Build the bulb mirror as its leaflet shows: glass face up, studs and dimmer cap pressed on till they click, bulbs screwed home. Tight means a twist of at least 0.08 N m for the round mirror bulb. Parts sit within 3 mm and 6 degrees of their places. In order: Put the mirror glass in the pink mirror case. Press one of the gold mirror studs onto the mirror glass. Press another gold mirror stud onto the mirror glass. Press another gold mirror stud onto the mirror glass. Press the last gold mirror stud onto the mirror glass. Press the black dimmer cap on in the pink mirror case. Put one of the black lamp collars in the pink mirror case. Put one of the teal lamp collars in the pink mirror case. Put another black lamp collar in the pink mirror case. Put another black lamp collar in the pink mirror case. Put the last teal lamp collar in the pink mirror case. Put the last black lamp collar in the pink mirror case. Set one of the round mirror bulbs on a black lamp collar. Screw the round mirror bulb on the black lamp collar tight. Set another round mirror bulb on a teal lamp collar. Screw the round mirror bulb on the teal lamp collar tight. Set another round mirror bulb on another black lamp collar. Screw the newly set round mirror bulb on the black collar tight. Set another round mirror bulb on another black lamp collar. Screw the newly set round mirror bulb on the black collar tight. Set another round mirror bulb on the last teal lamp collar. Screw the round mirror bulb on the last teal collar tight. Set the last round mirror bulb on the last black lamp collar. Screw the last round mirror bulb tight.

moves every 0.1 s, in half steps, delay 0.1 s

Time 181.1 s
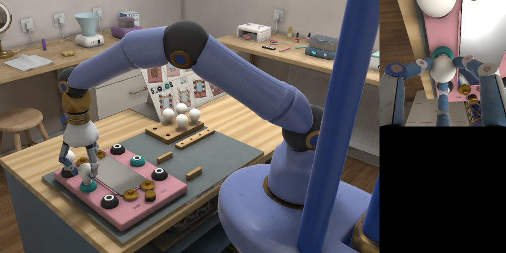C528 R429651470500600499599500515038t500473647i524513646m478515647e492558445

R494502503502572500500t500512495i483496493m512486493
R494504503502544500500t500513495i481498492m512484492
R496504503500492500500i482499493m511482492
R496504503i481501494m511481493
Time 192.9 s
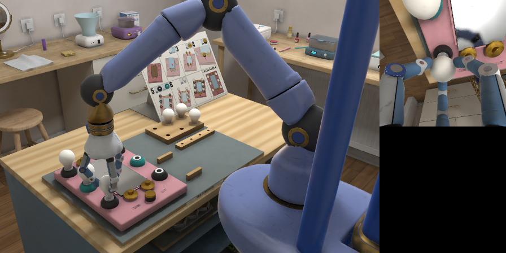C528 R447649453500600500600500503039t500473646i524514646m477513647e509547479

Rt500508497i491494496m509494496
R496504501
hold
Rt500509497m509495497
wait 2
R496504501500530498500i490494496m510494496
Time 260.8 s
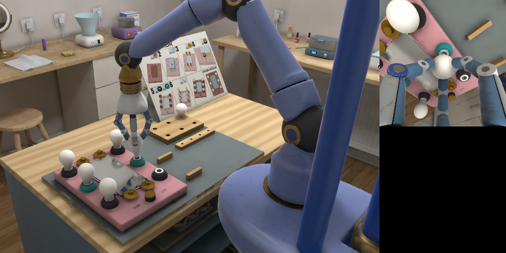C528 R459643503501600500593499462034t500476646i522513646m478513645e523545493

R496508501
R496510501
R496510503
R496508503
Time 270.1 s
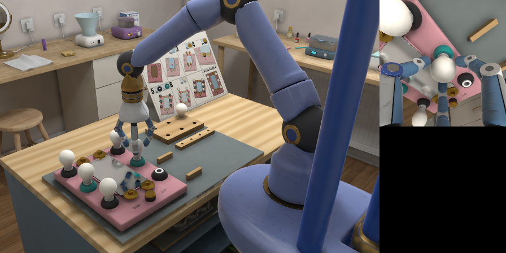C528 R459650502500600500592500460046t500469646i527516647m473516647e522547495

Rt500505500i499499500
R494502501500508500500t500505500m505498500
R496502501500548500500t500502499i494496498m504498498
R496502503500590500500t500507497i487493495m509494496
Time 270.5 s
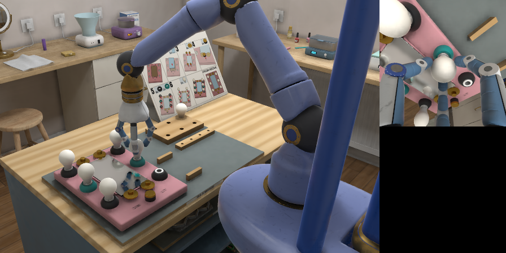C528 R459650502500600500584500446041t500472647i526515647m476515647e522547494

R496502503500610500500t500510496i484492493m512492494
R494500503500612500500t500512495i483492493m513492494
R494502501500612500500t500513495i483491493m515492493
R494502501500612498500m515491493
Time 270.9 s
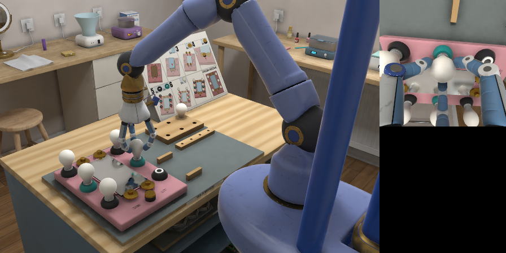C528 R459650502500600500515500401039t500473646i524514646m477513646e519544488

R496500501500612498500
R496500501500612500500
R496502501500612500500
R494502503500612500500
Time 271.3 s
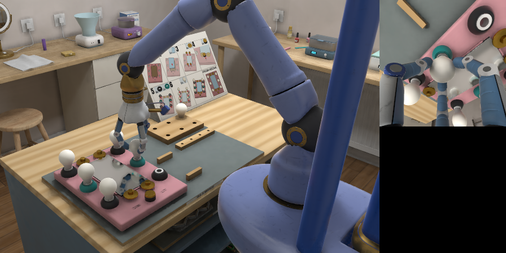C528 R459650502500600500444500417038t500473646i524514646m476513646e517544483

R494500501500612498500
R496500501500612498500
R496502501502612500500
R496502501502612500500
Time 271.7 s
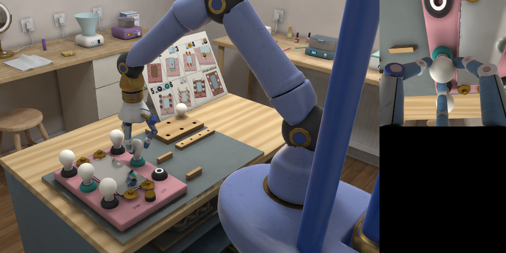C528 R459650502500600500400500499038t500473646i523514646m476512646e513543477

R494502501500612500500i485490493m516493493
R494502503500612500500
R496500501500612500500
R494500501500612498500
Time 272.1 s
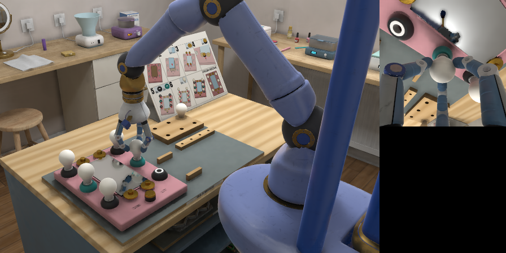C528 R459650502500600500427500568038t500473646i523514646m476513646e511543473

R494502501502612498500
R494502503502612500500
R494500503502612500500e515472445
R494500503502612500500
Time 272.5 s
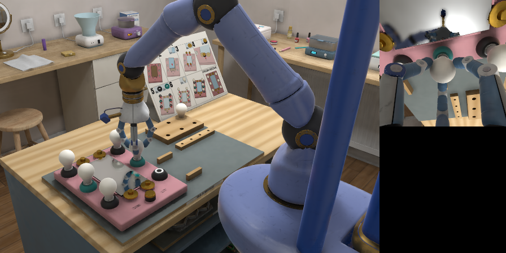C528 R459650502500600500503500600038t500473646i523514646m476513646e507544467

R494502503502612500500
R494500503500612500500
R494500503500612500500
R494500503502612498500
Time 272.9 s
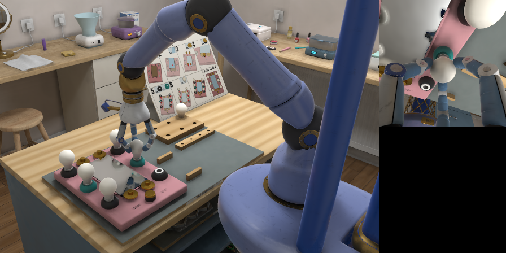C528 R459650502500600499584501554038t500473646i524514646m476514646e503546459

R494500503502612498500
R494500503502612500500
R494500503502612500500
R494500503502604500500
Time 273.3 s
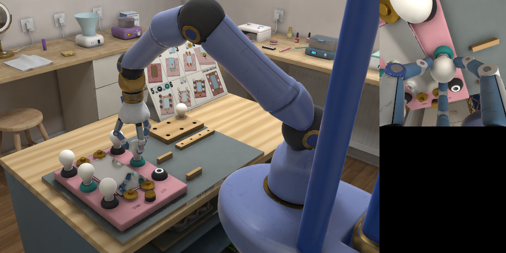C528 R459650502500600500598500482038t500474646i524514647m477514646e500548455

R495500505502564500500
R495500505500522500500i483489492m515489493
hold
hold
